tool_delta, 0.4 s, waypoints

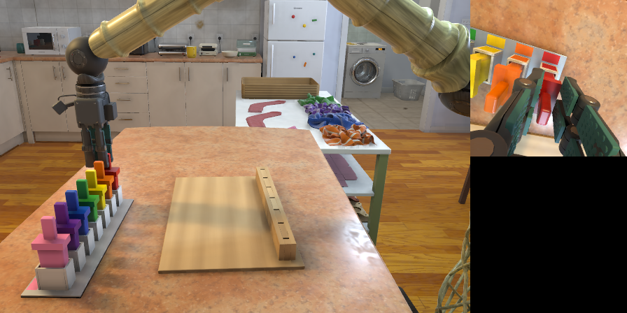R -316 328 902, 0 100 1, 0 -1 100, 23. Base. Camera 454, 0 34 94, 100 -1 0

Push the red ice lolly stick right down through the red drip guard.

R496502437501500500537 B500500500
